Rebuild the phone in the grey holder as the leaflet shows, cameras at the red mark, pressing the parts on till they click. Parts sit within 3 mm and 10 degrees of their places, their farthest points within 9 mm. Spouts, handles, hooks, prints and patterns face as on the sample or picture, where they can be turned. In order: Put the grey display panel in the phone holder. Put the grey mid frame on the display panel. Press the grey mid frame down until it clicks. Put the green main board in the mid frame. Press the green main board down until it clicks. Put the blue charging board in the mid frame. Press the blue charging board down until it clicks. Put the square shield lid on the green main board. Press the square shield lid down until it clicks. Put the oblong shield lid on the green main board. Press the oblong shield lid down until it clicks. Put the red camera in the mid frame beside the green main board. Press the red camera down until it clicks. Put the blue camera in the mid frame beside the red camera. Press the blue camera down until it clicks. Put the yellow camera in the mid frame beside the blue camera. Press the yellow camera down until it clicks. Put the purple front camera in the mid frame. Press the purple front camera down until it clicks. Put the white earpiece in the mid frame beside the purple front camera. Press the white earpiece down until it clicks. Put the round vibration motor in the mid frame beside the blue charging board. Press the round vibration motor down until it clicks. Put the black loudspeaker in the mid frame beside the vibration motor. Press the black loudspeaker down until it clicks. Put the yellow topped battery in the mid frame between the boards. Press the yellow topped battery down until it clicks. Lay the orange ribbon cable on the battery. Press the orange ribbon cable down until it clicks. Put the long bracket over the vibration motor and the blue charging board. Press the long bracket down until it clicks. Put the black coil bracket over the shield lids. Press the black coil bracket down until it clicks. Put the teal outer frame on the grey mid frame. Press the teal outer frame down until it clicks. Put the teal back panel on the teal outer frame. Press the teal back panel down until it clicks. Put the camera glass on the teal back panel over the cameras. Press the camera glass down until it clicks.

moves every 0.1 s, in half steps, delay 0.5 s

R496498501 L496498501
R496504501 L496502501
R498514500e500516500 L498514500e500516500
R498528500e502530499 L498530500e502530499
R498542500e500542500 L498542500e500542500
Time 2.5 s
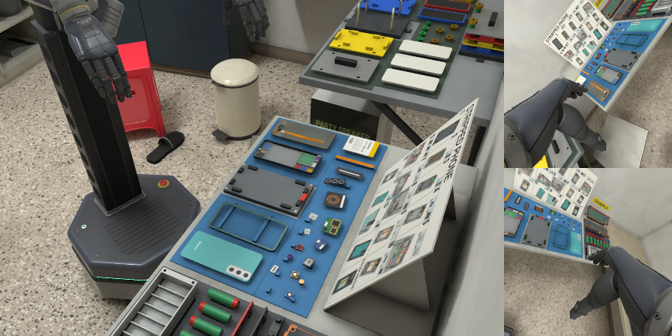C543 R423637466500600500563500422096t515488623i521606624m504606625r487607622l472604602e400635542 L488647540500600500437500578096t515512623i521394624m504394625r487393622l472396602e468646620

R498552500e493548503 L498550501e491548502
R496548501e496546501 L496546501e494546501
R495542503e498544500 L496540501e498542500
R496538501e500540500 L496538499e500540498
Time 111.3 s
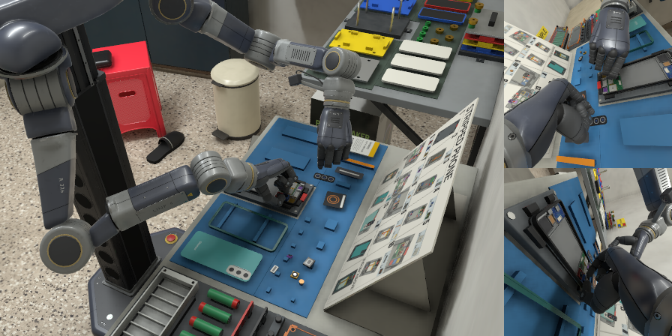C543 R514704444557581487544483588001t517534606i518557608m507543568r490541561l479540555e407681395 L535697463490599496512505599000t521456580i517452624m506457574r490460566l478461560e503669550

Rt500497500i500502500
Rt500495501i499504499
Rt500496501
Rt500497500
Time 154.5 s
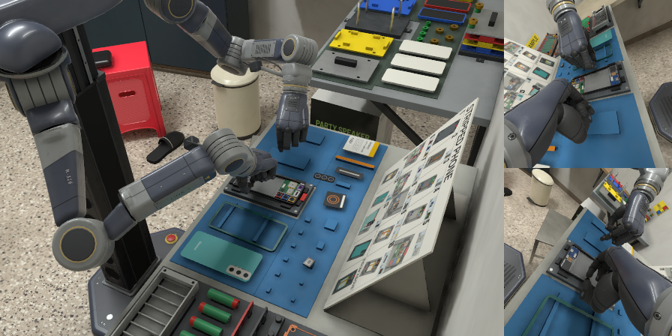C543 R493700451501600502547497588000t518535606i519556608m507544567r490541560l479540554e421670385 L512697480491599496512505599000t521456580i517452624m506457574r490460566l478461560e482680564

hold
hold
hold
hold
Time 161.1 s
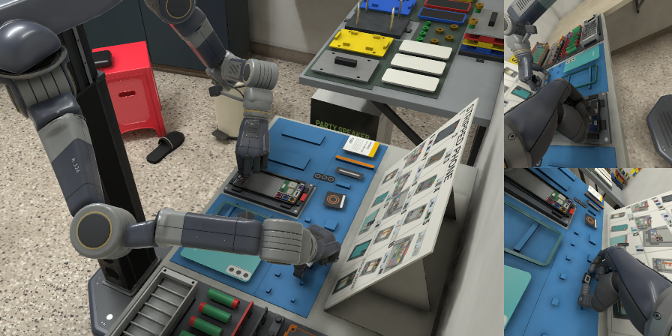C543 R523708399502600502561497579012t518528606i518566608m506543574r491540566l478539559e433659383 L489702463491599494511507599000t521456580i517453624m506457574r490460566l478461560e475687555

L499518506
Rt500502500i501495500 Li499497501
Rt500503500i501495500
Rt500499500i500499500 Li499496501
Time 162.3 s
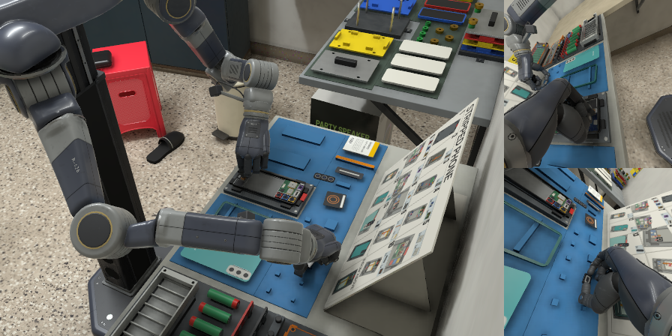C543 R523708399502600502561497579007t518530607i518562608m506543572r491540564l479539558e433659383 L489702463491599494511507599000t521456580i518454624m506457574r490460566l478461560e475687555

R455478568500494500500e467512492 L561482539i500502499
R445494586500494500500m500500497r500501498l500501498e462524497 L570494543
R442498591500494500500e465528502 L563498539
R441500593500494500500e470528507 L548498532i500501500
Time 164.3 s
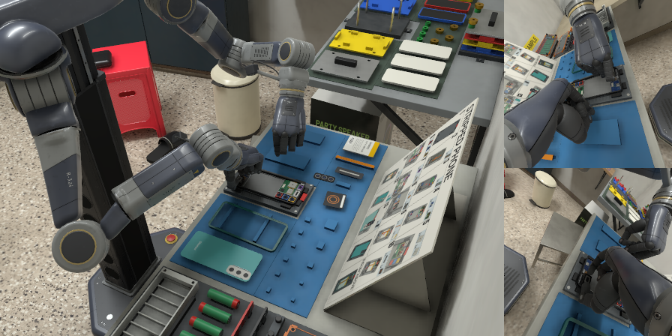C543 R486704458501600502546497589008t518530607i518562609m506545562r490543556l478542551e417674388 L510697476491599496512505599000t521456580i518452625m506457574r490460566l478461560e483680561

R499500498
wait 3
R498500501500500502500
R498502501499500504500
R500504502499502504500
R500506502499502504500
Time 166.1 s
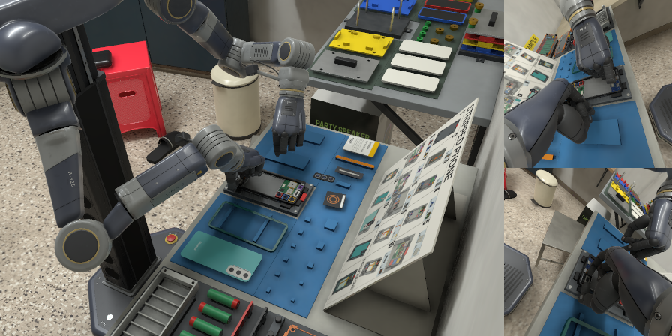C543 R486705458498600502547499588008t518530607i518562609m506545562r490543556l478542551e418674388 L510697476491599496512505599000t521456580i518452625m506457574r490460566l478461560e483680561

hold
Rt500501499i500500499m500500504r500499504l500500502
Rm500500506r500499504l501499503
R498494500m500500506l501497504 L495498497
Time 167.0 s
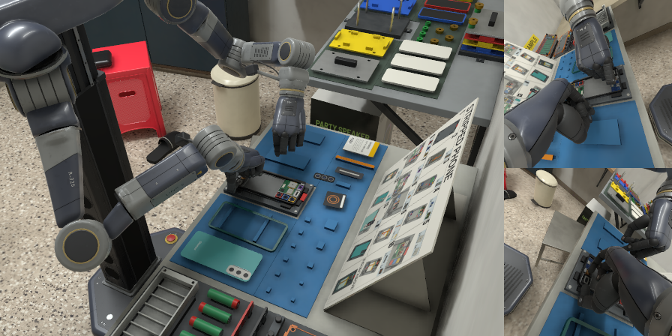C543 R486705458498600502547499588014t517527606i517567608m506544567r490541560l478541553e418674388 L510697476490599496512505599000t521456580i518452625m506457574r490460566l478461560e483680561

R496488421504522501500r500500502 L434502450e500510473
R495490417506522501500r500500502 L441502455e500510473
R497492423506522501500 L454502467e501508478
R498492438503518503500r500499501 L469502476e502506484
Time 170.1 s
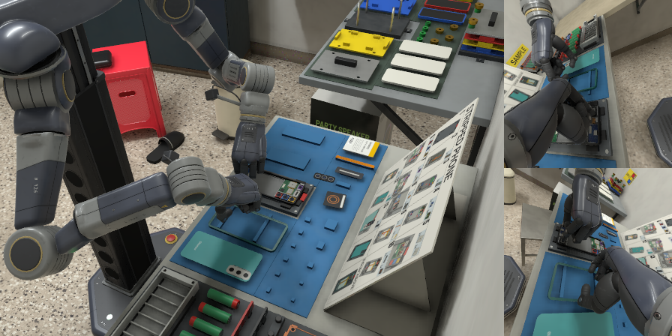C543 R486697428498599510573495568013t517527606i517567608m506544574r490540566l478539559e400673384 L487702459490599494511507599000t521456580i518454624m506457574r490460566l478461560e477687553

L514476509502494499500
L528460513500486498500
L554470525502474499500i500498501
R498498501 L582488538502464499500i500498501
L597498543502458499500i500499500
L599500544505456497500e502490519
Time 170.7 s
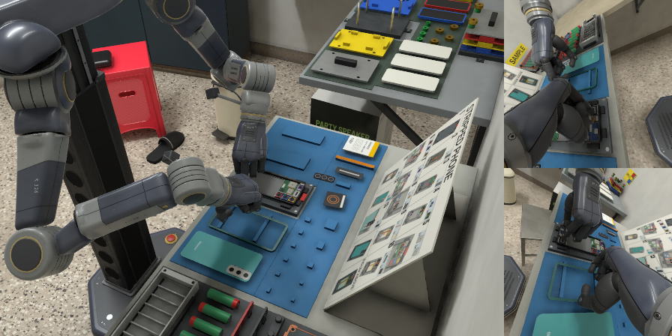C543 R486697427498599510573495568013t517527606i517567608m506544574r490540566l478539559e400673384 L488701459490599496511505599000t521456580i517452624m506457574r490460566l478461560e478686553

L599500542505456497500e510488517
L599500542503456497500e512490511
L599500542503456497500i500498501e515490508
L599498542503456497500
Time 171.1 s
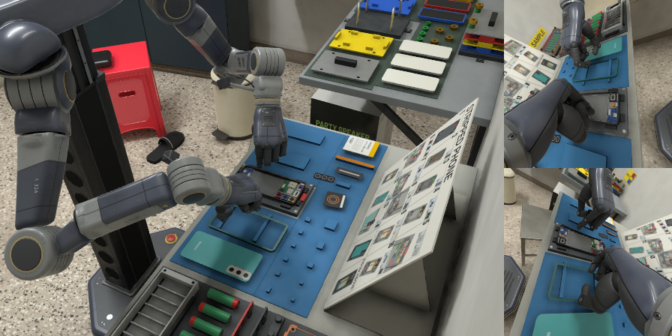C543 R486697428498599510573495568013t517527606i517567608m506544574r490540566l478539559e400673384 L502696465492600495489504599000t521456580i517451625m506457574r490460566l478461560e480685555

L599498542503456497500
L597498541505456497500
L595500541505456497500
L591500540503458497500
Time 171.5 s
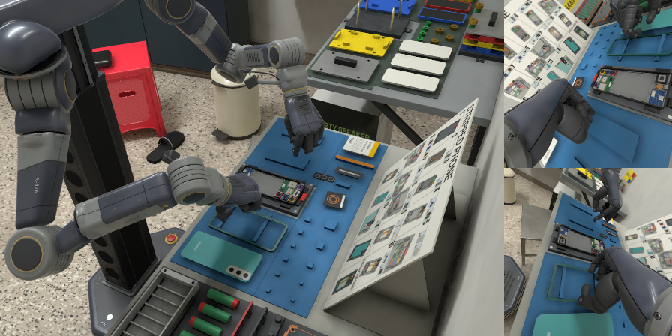C543 R486697428498599510573495568013t517527606i517567608m506544574r490540566l478539559e400673384 L524696475495600496457502590000t521456580i518454624m506457574r490460566l478461560e481683559

L580500535503464497500e527480498
L563502527503470497500e525480498
L539508517502476499500
L519512508500482498500
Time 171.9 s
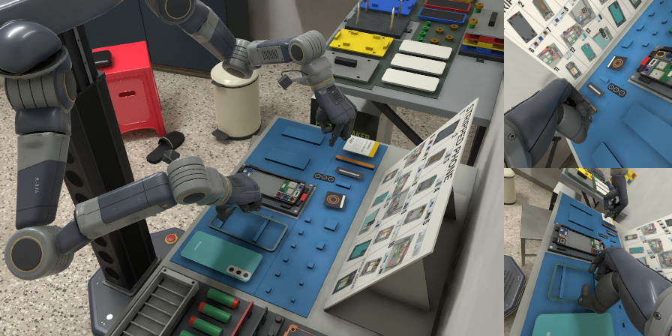C543 R486697428498599510573495568013t517527606i517567608m506544574r490540566l478539559e400673384 L546696484498600498430500571000t521456580i518452625m506457574r490460566l478461560e486680559

L505510503500490498500
hold
hold
hold
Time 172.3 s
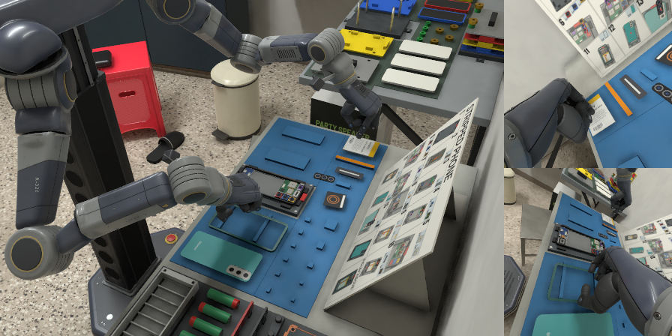C543 R486697428498599510573495568013t517527606i517567608m506544574r490540566l478539559e400673384 L563697490499600500414500551000t521456580i518452625m506457574r490460566l478461560e492676558

Lt500500502i499497501m500500501
Lt499502518i498483504m500499512r500501505l500501501
Lt497519538i500462504m499487533r500499525l501502514
Lt495542541i503452500m498456547r498473550l499490538
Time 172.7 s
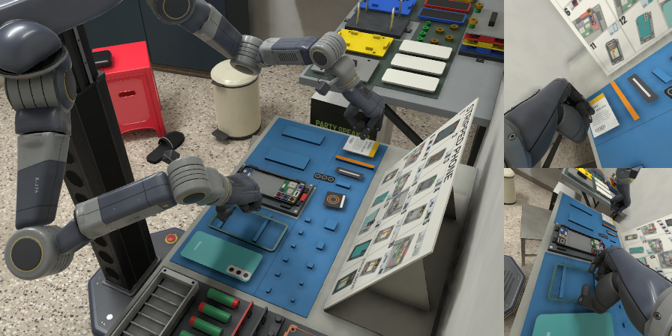C543 R486697428498599510573495568013t517527606i517567608m506544574r490540566l478539559e399673384 L564699491500600500411500545000t521456580i518452625m506457574r490460566l478461560e492676557

Lt496552524m498443537r497446550l495456546
Lt498537507i504477496m499452517r497436529l494435527
Lt499520498m500476501r500461507l496449506
Li501494498m500490499r501480498l499473493
Lr501493498l500491495
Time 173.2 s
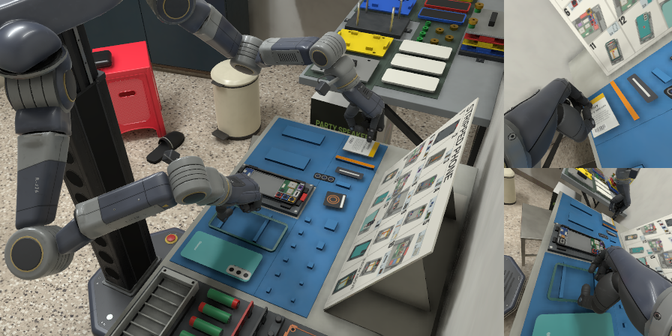C543 R486697428498599510573495568013t517527606i517567608m506544574r490540566l478539559e399673384 L564699491500600500411500546010t519464609i516426629m505452598r490462582l478464568e492676557

hold
L498502500t500499500i500501500m500502500r500504500l500501500
L498508500t500493502i500503501m500503501
L498516500t500496501i500501500m500501500
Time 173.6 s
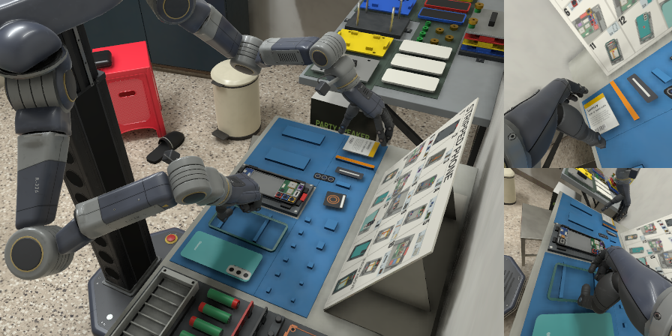C543 R486697428498599510573495568013t517527606i517567608m506544574r490540566l478539559e399673384 L564699491500600500411500546096t515510624i521397625m504397625r487399623l472402606e492676557

L498524501t500491502i501500500m500501500
L498524501t500501500i500499499m500502500
L498520501t500497501i500497499m500501500
L498512500t500493501i500499500m500502500
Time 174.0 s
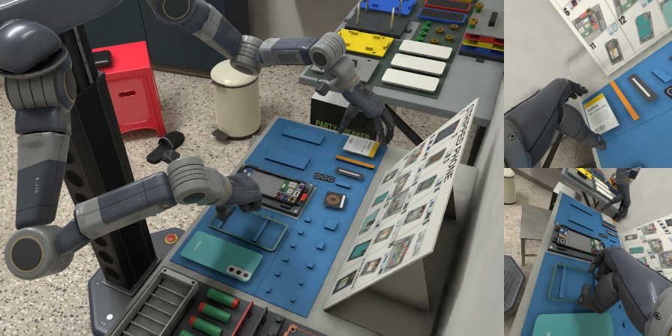C543 R486697428498599510573495568013t517527606i517567608m506544574r490540566l478539559e399673384 L564699491500600500411500546096t515511623i521399626m504395625r488396622l473401605e492676557

Lt500485502i500502500m500503500
hold
Lt500491500i500503500m500503500r500504500l499499500
Lt500514497i500495499m500499500r500500499l499496498
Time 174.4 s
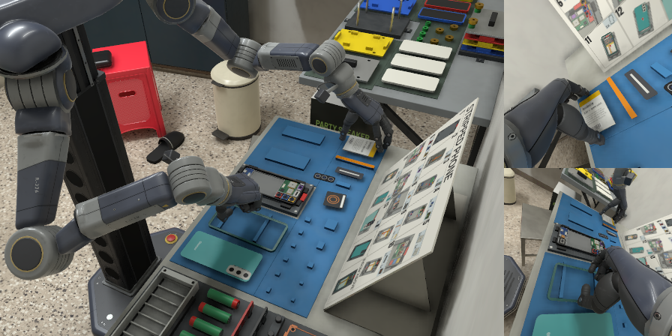C543 R486697428498599510573495568013t517527606i517567608m506544574r490540566l478539559e399673384 L564704491500600500411500546091t515505625i521403627m504397625r488398622l473403606e490678557

Lt500518497m500499500r500499500
Lt500511498i500497499m500505500r500504500l500503501
Lt500501500i500499500m500505500l500501501
Lt500497501i500498500m500505500r500504500l500499500
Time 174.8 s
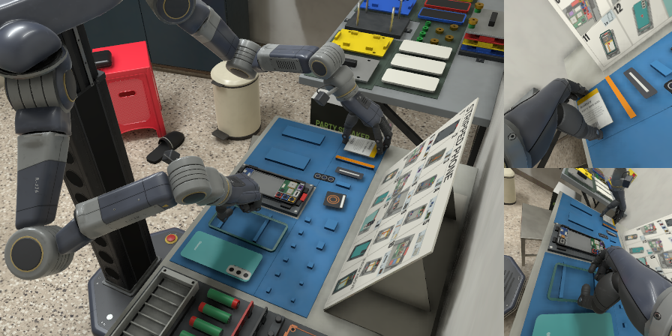C543 R486697428498599510573495568013t517527606i517567608m506544574r490540566l478539559e399673384 L564705491500600500411500546079t515495627i521403626m504400625r488399622l473403606e489679556

Lm500505500r500504500l500503501
Lm500505500r500504500l500502501
Lt500501500m500505500r500504500l500505502
Lm500505500r500504500l500506502
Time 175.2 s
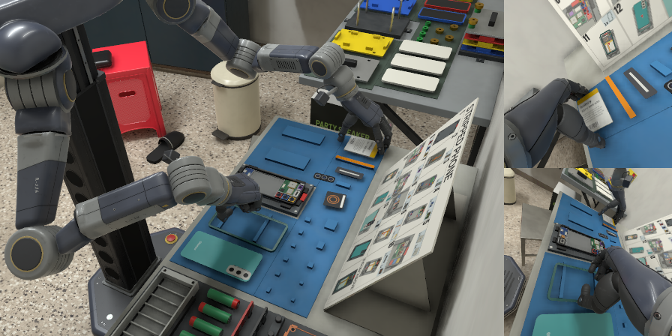C543 R486697428498599510573495568013t517527606i517567608m506544574r490540566l478539559e399673384 L564705491500600500411500546093t515508624i521399626m504402625r488402622l472402605e489679556

Lm500505500r500505500
Lt500501500m500505500l499505501
Lm500505500r500505500l499501499
Lt500501500m500505500r500505500l499499499
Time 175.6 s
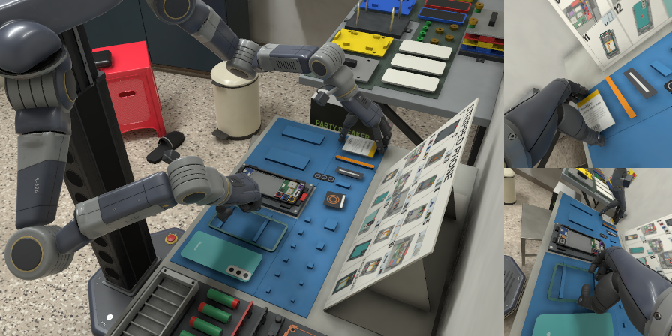C543 R486697428498599510573495568013t517527606i517567608m506544574r490540566l478539559e399673384 L564705491500600500411500546088t515506625i521398625m504408625r488407622l473405607e489679556

Lm500505500r499505500l499497498
Lt500495501i500501500m500501499r499496500l499491498
Lt500488503i500503501
Lt500483503i500505501m500502499r500494500
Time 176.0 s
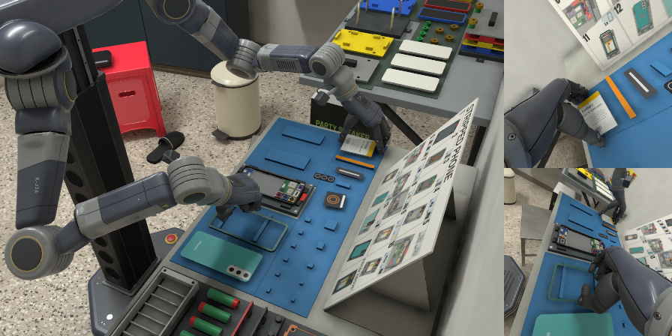C543 R486697428498599510573495568013t517527606i517567608m506544574r490540566l478539559e399673384 L564705491500600500411500546087t515508624i521398626m504413626r488412622l473416611e489679556

Lt500487503m500505500
Lt500490502m500507500
Lt499492501m501509499
L500496502
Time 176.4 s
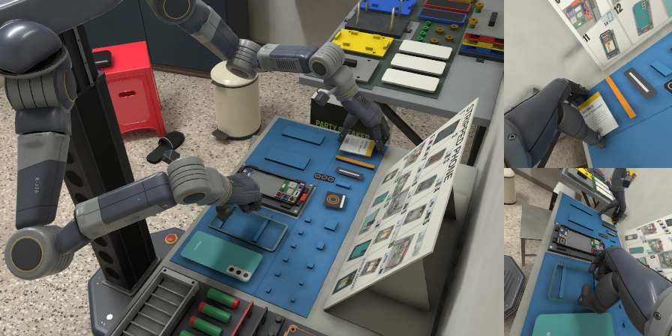C543 R486697428498599510573495568013t517527606i517567608m506544574r490540566l478539559e399673384 L564705491500600500411500546084t515507624i521401626m504415625r487414622l473414610e489679556

L498484501i500501500
L494470499r500501500l500499500
L481456492t499491501m500509499
L461454481
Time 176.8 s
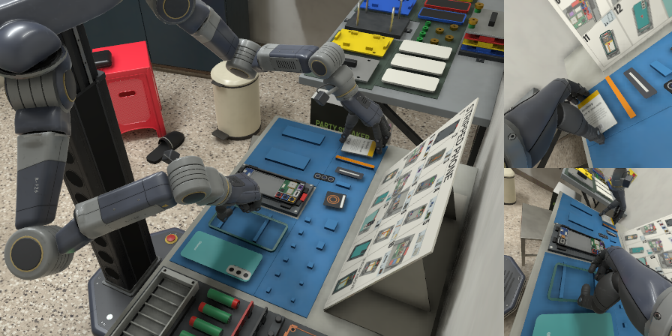C543 R486697428498599510573495568013t517527606i517567608m506544574r490540566l478539559e399673384 L564705491500600500411500546079t516503626i521404627m504412626r487410622l473410609e489679556

L432472466e496506493
L410490454e482518488
L401498450e478524480
L399500448e479522477
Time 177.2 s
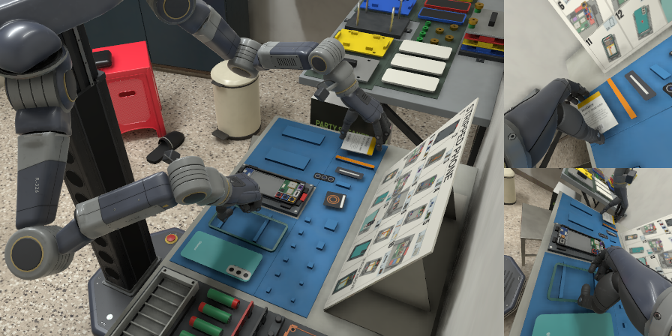C543 R486697428498599510573495568013t517527606i517567608m506544574r490540566l478539559e399673384 L563701491500600500411500545079t515503626i521405627m504413625r487411622l472410609e490678557

L401498450e484520474
L401498450e488516471
L401500450
L401500450
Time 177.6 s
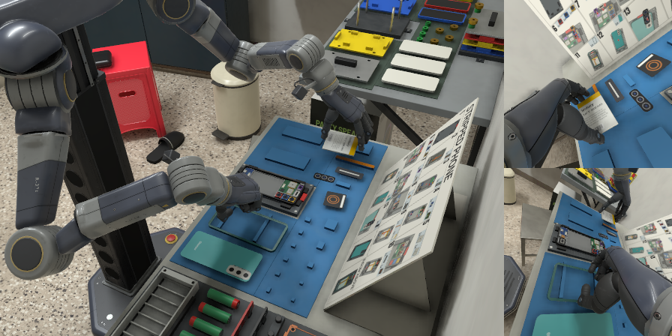C543 R486697428498599510573495568013t517527606i517567608m506544574r490540566l478539559e399673384 L548696483500600500411500545079t515503625i521405627m504413625r487411622l472410609e489680555

L403500451
L410500454
L423506461e506502464
L443512472
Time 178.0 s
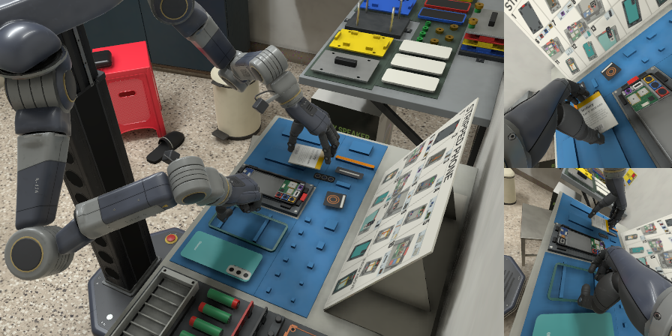C543 R486697428498599510573495568013t517527606i517567608m506544574r490540566l478539559e400673384 L526696471500600500411500545079t515503625i521405627m504413625r487411622l472410609e484684550

L470520487
L490520498
L498512501
hold
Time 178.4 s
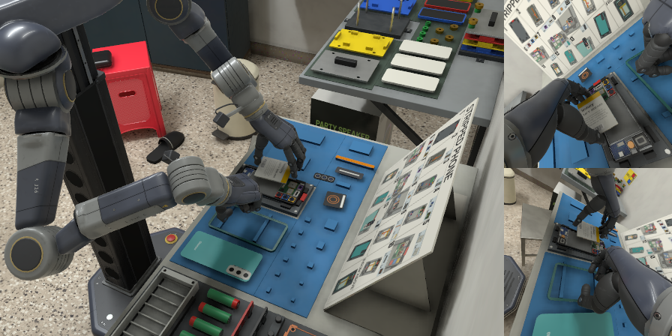C543 R486697428498599510573495568013t517527606i517567608m506544574r490540566l478539559e400673384 L506696461500600500411500545079t515503625i521405627m504413625r487411622l472410609e483687541

hold
L500498502
Lt498491501r500501500
hold
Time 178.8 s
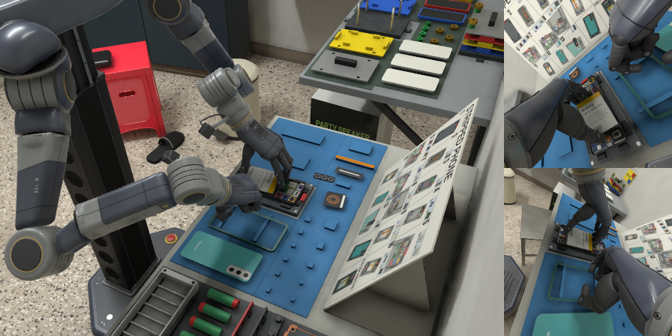C543 R486697428498599510573495568013t517527606i517567608m506544574r490540566l478539559e400673384 L501700458500600500411500545079t515503625i521405627m504413625r487411622l472410609e481688538

L499498504
hold
hold
hold
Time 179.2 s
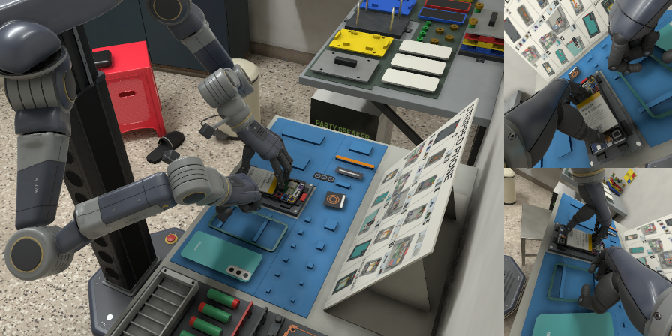C543 R486697428498599510573495568013t517527606i517567608m506544574r490540566l478539559e400673384 L501700458500600500411500546079t515503625i521405627m504413625r487411622l472410609e481688538

L500500500498500500500
L502500500496500499500
L502502500492500498500
L502502499490500498500
L502502500
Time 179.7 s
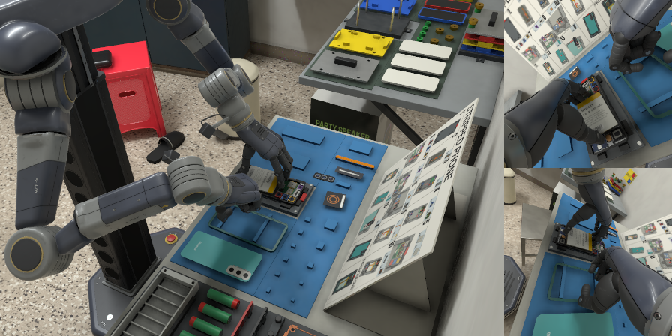C543 R486697428498599510573495568013t517527606i517567608m506544574r490540566l478539559e400673384 L501700458500600500411500546079t514503625i521405627m504413625r487412622l472410609e481688539

L500504500496500499500
hold
hold
hold
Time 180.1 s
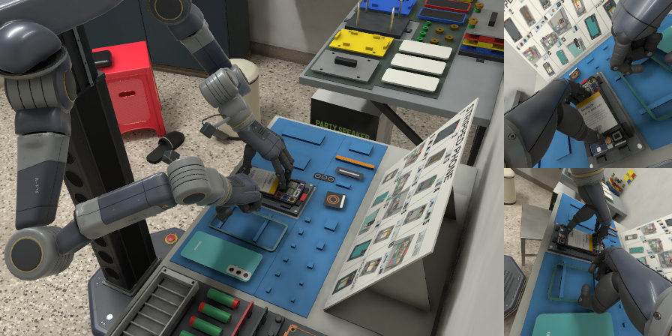C543 R486697428498599510573495568013t517527606i517567608m506544574r490540566l478539559e400673384 L501701458501600496411503545079t514503625i521405627m504413625r487412622l472410609e479689540

hold
Lt501491502i500501501m500509500l500501500
L498502501
hold
